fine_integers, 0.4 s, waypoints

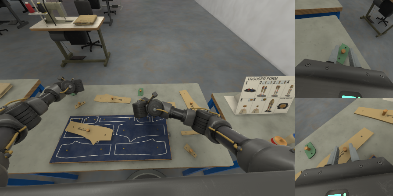R 574 -81 55, 65 -47 -60, -59 -81 0, 31. L 726 537 57, 48 67 -57, 81 -59 0, 31. Base. Camera 127 -4 660, 62 -3 -78, -5 -100 0
57445,-8088,5456,24534,-7988,12342,3082,72589,53691,5727,-21906,-11170,-11481,3100,0,0,0

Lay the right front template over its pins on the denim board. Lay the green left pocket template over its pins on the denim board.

58548,-8881,2627,24530,-7988,12346,3082,73738,54800,2508,-21902,-11131,-11536,3100,11,1,-2
